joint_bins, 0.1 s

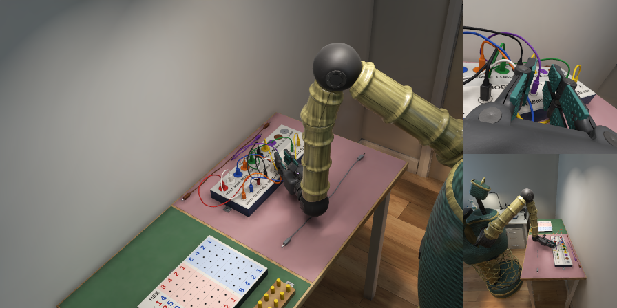R joints 131 -11 9 129 -121 -87 -1, 687 -274 87, 70 -71 -4, -71 -71 1, 22. Torso joints 520. Base. Camera 189 974 1270, 37 -67 -65, -90 -42 -9

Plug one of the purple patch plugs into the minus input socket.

137 130 139 132 142 133 121 50 129 128 128 128
